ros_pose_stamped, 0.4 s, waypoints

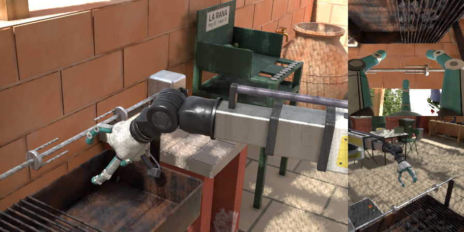R 178 -758 1051, -2 -71 -71, 86 -37 35, 96, tips 0 -56 146, 49 28 146, -49 28 146. Camera 887 -151 1580, -79 -47 -41, -52 85 4
pose: {position: {x: 0.1784, y: -0.7584, z: 1.0511}, orientation: {x: 0.805, y: 0.452, z: -0.196, w: 0.329}}
gripper: {position: 0.0961}
thumb: {thumb_x: 0.0000, thumb_y: -0.0560, thumb_z: 0.1464}
index: {index_x: 0.0487, index_y: 0.0279, index_z: 0.1462}
middle: {middle_x: -0.0487, middle_y: 0.0279, middle_z: 0.1462}

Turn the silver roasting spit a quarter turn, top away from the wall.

pose: {position: {x: 0.1991, y: -0.8432, z: 1.0643}, orientation: {x: 0.781, y: 0.451, z: -0.214, w: 0.376}}
gripper: {position: 0.0965}
thumb: {thumb_x: 0.0000, thumb_y: -0.0560, thumb_z: 0.1463}
index: {index_x: 0.0490, index_y: 0.0281, index_z: 0.1461}
middle: {middle_x: -0.0489, middle_y: 0.0281, middle_z: 0.1462}
